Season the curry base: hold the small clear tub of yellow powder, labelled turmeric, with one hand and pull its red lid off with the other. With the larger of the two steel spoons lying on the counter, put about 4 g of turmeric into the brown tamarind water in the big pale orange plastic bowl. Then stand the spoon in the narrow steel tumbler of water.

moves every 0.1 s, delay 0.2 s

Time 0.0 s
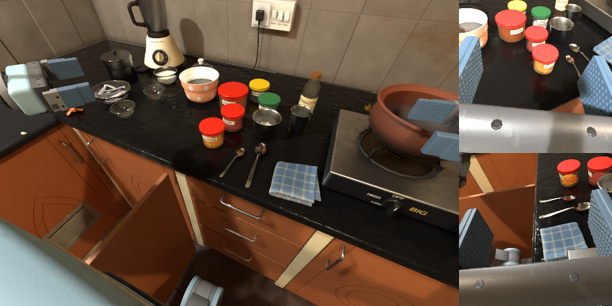C547 R580554316408507539539504592094e633613221 L424551350580507559558513419094e368623259

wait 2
L503501501499501500500
L507502503498502499500e501501507
L512502505497503499500e504502513
L517503507496504499500e504501518
L521504509495506499500e504501521
L525504510494507499500e505500526
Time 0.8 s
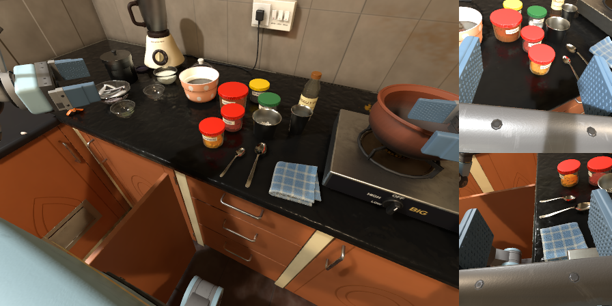C547 R580554316408507539539504592094e633613221 L427551351582508556556510418094e369623262

L530505510493508500500e505499529
L534505509492508501500e506498533
L538505509491509502500e507496536
L541507509490509503500e507493538
L543508508490509505500e507491540
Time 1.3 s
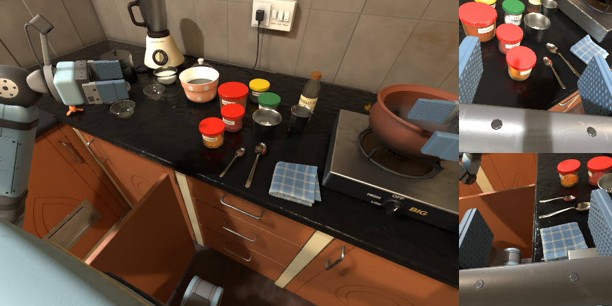C547 R580554316408507539539504592094e633613221 L443554356589514544544499410094e372623277

L543508506490509507500e508488541
L544509504490508508500e507485541
L543512503490507510500e507482541
L540514502490506512500
L537516502490504514500
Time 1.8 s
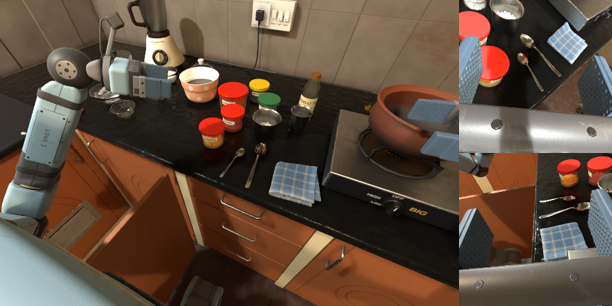C547 R580554316408507539539504592094e633613221 L467559360592530524529485406094e376617299

L533518502491502515500e505473537
L528519503493500516500e502470534
L522521504494499517500e502470531
L516522506494497518500e502469529
L510523508495495518500e500469525
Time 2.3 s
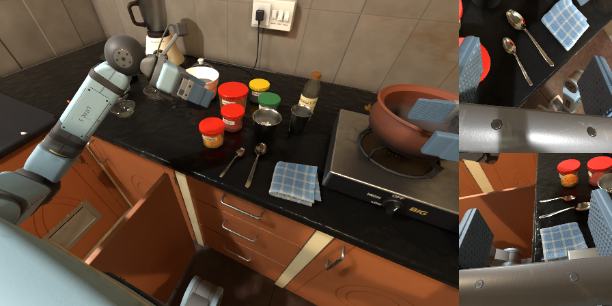C547 R580554316408507539539504592094e633613221 L486568361582556511529476407094e379603320

L504523509496493517500e499469521
L499522510497492516500e498470518
L495520511498492516500e498471516
L492518512499492515500e498473513
L490516513499491513500e497476510
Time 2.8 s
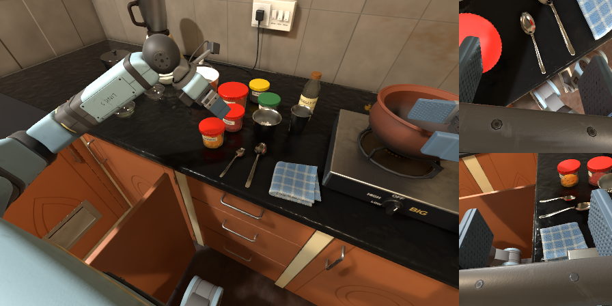C547 R580554316408507539539504592094e633613221 L491581366558581512546480413094e379587333

L487515513500491512500e497477508
L487513511501492510500e496482505
L487510510501493509500e497484504
L489508508500494508500e498486504
L491506507500495506500e498489503
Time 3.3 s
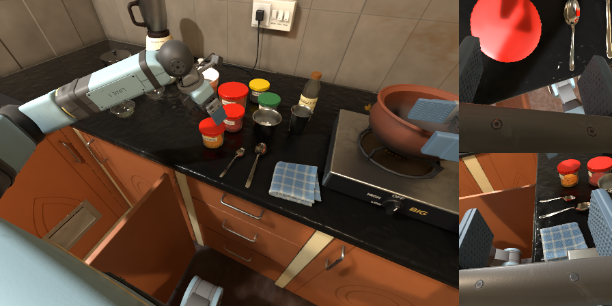C547 R580554316408507539539504592094e633613221 L486589372535592518562492422094e377574338

L493504505501496504500e497493501
L496502503e498496500
L498500501
hold
hold
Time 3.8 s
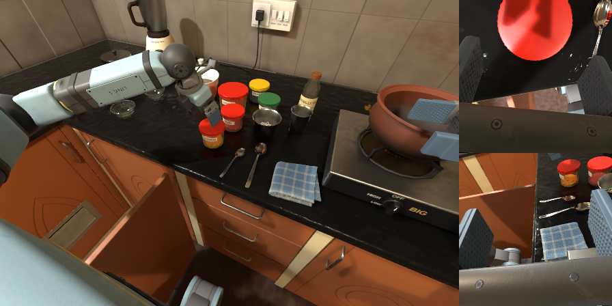C547 R580554316408507539539504592094e633613221 L481593376522595522570500428094e376569340

L505513504
L508526507
L508528507
L506524506
L505519505
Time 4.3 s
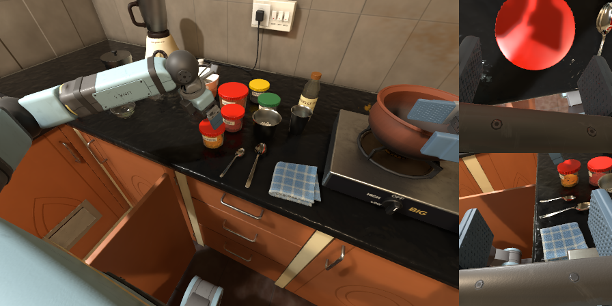C547 R580554316408507539539504592094e633614221 L482597377522595522569500428094e377571340

L504517503
L502510502
L501503501
hold
hold
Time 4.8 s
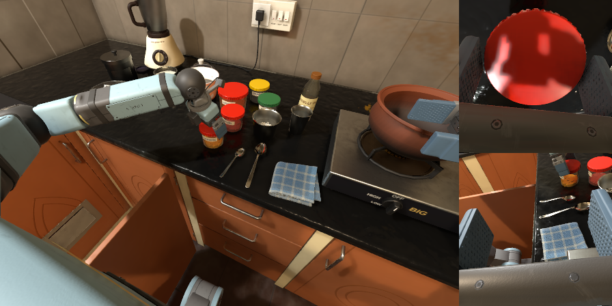C547 R580554316408507539539504592094e633614220 L485609380522595522570500428094e380575340

L500500500500500500496
hold
hold
L500499500500500500496
hold
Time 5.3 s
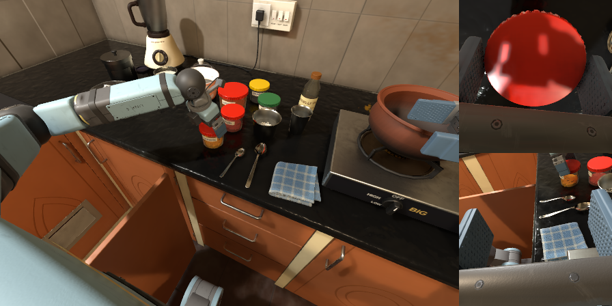C547 R580554316408507539539504592094e633614220 L485609380523595522569500428090e380575340

L500500500500500500496
hold
hold
hold
hold
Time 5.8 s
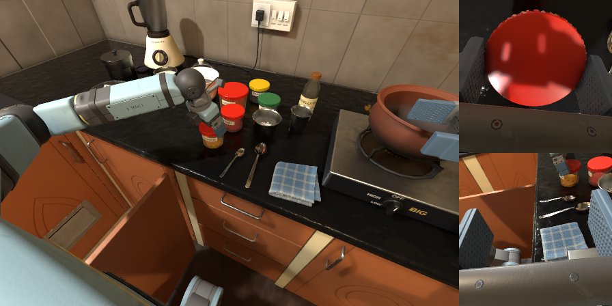C547 R580554316408507539539504592094e633614221 L485609380523595522570500428087e380575340

R497502498 L500483500
R493503495500501500500 L500466500
R491504492501502500500 L501457498
R490505492501502500500 L504456495500502500500
R489507492501502500500 L511458490500505500500
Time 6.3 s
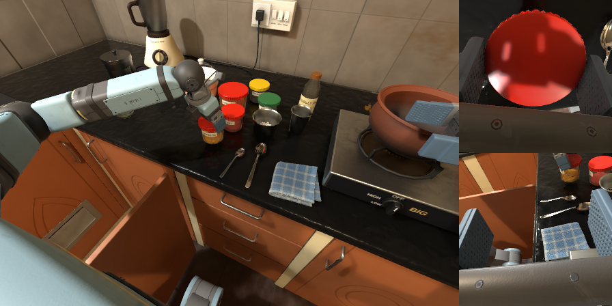C547 R578555315408507539540504592094e633614219 L485601380523595522570500428086e380573341

R488508493 L518463483500509500500
R488510493501502500500 L525472475500513501500
R489511494 L531482469500515500500
R490514496500502500500 L534490466500517500500
R491514498501502501500 L534495466499517500500
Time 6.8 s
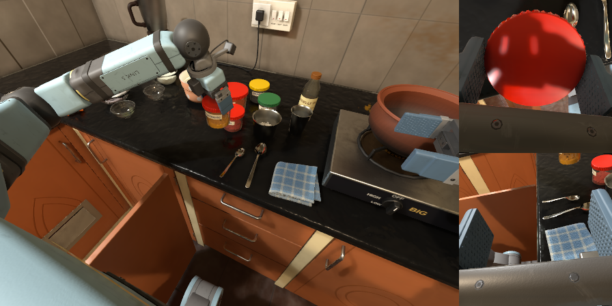C547 R572558311410506542542503590094e630618214 L491581374525595520562500421086e388568347

R492515499501502501500 L534496466499517500500
R492516499 L534496466500517500500
R492516499501502500500 L534495466500517500500
R492516500 L534495466500517499500
R493515500501502500500 L534496465500517499500
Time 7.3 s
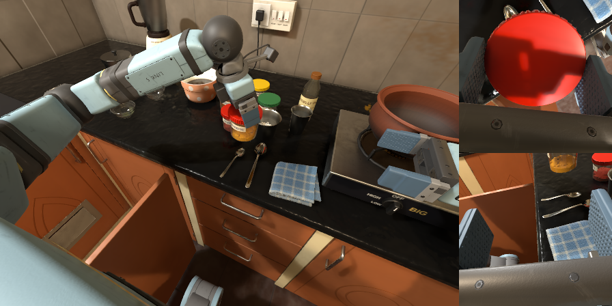C547 R567567309411505546546502589094e626622208 L511577353529595509530500405086e405570353

R493515500 L533496465500517500500
R493515500500502500500 L533495466500517500500
R494514500 L534496466500517500500
R495512500501501500500 L534496466500517500500
R496510500501501500500 L532496466499517500500
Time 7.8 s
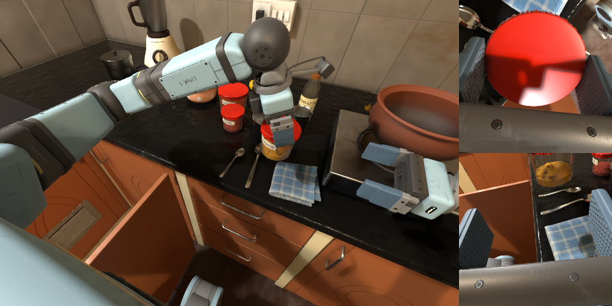C547 R562575309413504549549501587094e622626203 L530574334531595500498500400086e427570357

R496508500 L527496471499515500500
R497506500500501500500 L520497479500511499500
R498503500 L511498489500506499500
R499501500
hold
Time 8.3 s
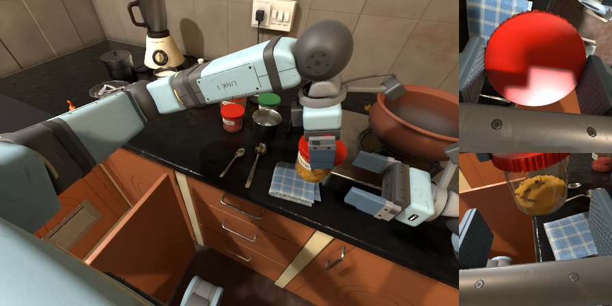C547 R560581309414503551551500586094e619628201 L546572318529595491469500405086e448569357

L499500500
hold
hold
hold
R487500507e492505511
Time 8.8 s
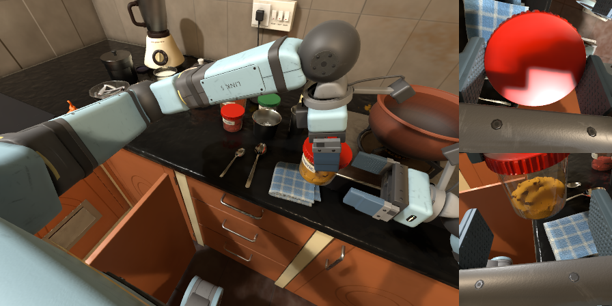C547 R560581309414503551551500586094e619628201 L547572317529595490468500405086e449569356

R475500515
R471500517
R474500515
R478500513
R483500510
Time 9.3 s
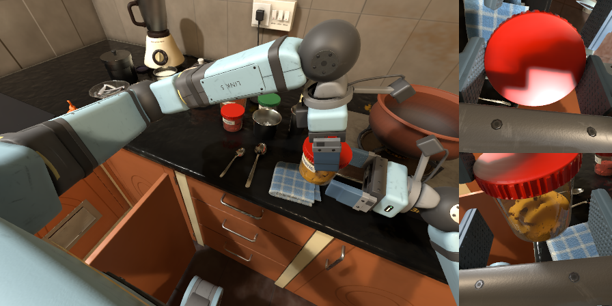C547 R551581314414503551551500586094e615630208 L547572317529595490468500405086e449569356

R491500506
hold
hold
R500500499
R500500500500500500460 L500500500500500500490
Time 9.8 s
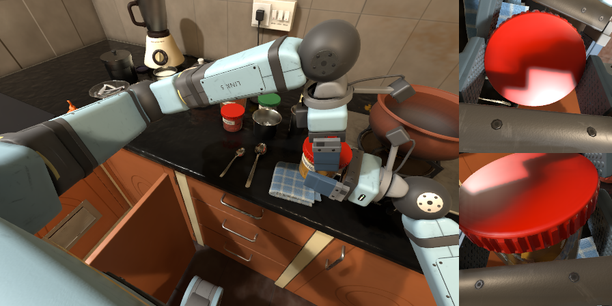C547 R544581319414504551551500586094e611631214 L547572317529595490468500405086e449569356

R500500500500500500460
R500500500500500500460
hold
R500500500500500500460
R500500500500500500490
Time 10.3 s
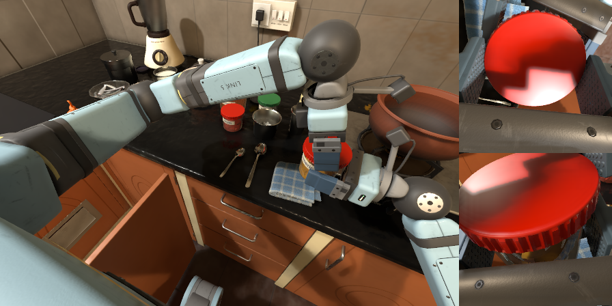C547 R544581319414503551551500586076e611631214 L547572317529595490468500405086e449569356

R500500500500500500490
R500500500500500500490
R500500500500500500490
hold
hold
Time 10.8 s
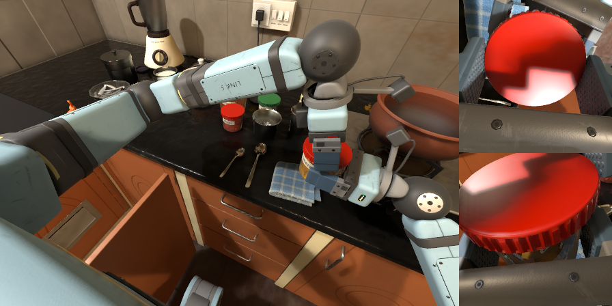C547 R544581319414503551551500586072e611631214 L547572317529595490468500405086e449569356

hold
hold
L500497500
L500494500
L500492500
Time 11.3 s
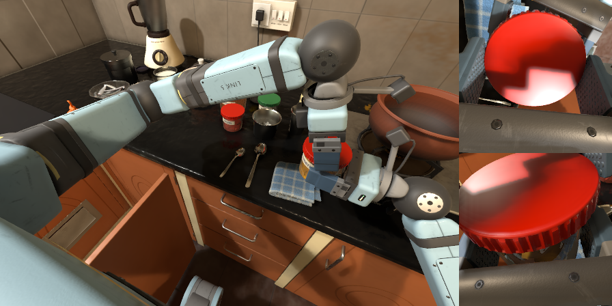C547 R544581319414503551551500586072e611631214 L547572317529595490468500405086e449569356

L500492500
L500491500
L500496500
L500497500
L500497500
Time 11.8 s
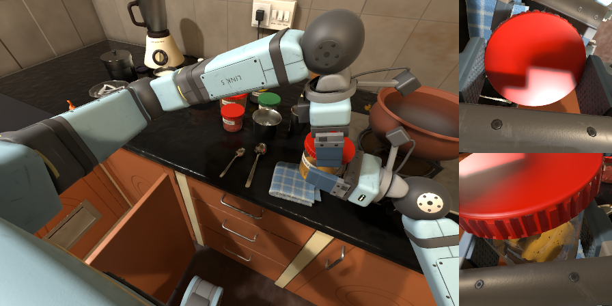C547 R544581319414503551551500586072e611631214 L547569317530595490468500405086e450567357

L500498500
hold
hold
L491492505
L481484511
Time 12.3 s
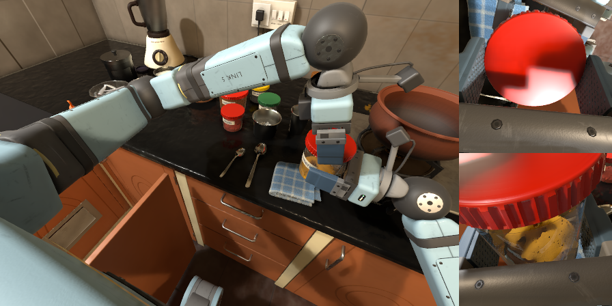C547 R544581319414504551551500586072e611631214 L547568317529595490468500405086e450567357

L471486518500498500500
L465494523500495501500
L462503527500491500500
L460509529500487500500
L459511530500485500500
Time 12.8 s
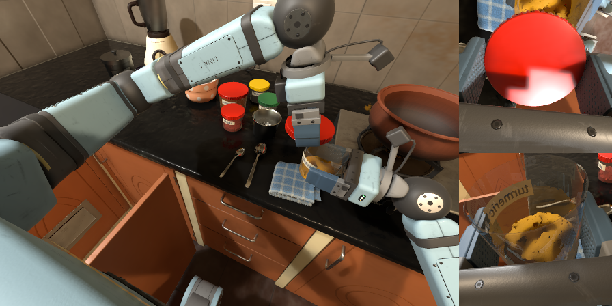C547 R544581319414503551551500586072e611631214 L535562324530595491471500404086e438564359

L460512530500485501500
L460513531500484501500
L460513531500484500500
L460512531500485500500
L460512530500485500500
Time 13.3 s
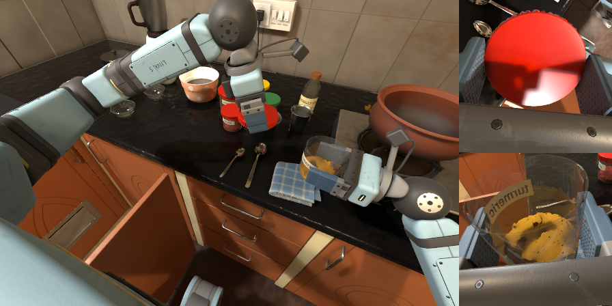C547 R544581319414503551551500586072e611631214 L513568341531595499499500400086e409567355

L460512530500484500500
L459512530500484501500
L459512530500485501500
L460512530501485500500
L460512531501484500500
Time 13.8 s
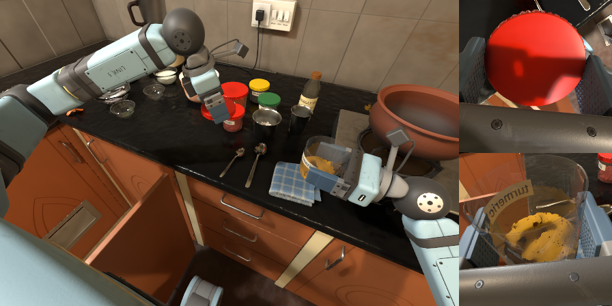C547 R544581319414503551551500586072e611631214 L490575358530595508529499404086e383566345

L459513531500484500500
L460514529500485500500
L461516528500486500500
L466523525500487500500
L472531521500489501500
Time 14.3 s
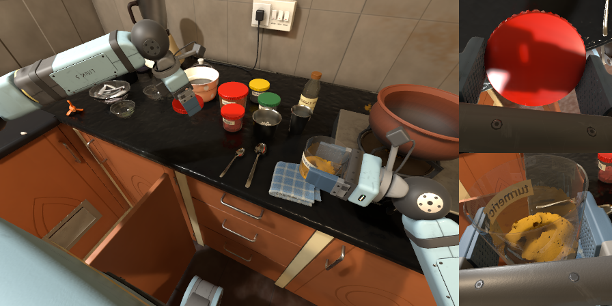C547 R544581319414504551551500586072e611631214 L468583375526595517555500417086e365562333

L481537515500493501500
L488541509501496500500
L495543504501498500500
L499543500500499500500
L500541500e502508499
